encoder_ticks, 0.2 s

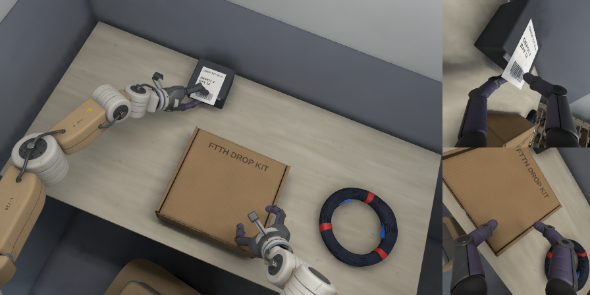R joints 125 22 -118 112 -42 -3 -155, 465 -72 974, 41 38 -83, 86 -45 23, 65, tips 0 -42 146, 0 40 147. L joints 76 26 -76 42 -31 5 -111, 712 240 879, 71 -41 -57, 50 -28 82, 24, tips 0 20 146, 0 -20 146. Torso joints 446. Base. Camera 253 -13 1864, 34 11 -93, 52 -85 9
3465,2295,706,3322,1571,2011,287,65,0,-42,146,0,40,147,2909,2347,1188,2529,1690,2100,780,24,0,20,146,0,-20,146,446,0,0,2048

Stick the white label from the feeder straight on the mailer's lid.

3464,2297,705,3314,1572,2020,283,53,0,-36,145,0,31,146,2908,2349,1189,2533,1691,2097,781,24,0,20,146,0,-20,146,446,0,0,2048
